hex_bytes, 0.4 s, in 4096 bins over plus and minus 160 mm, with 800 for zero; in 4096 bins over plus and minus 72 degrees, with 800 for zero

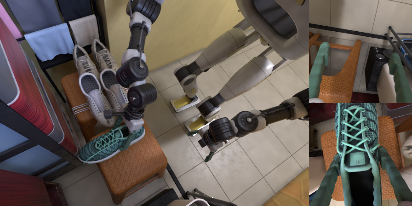R -40 808 210, -29 89 -34, -47 18 86, 72. L 325 906 211, 0 100 0, 51 0 -86, 124. Camera 1064, 11 90 42, 99 -12 0

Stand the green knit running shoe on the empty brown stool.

7B86B595A7AC854698805800801800800800800000
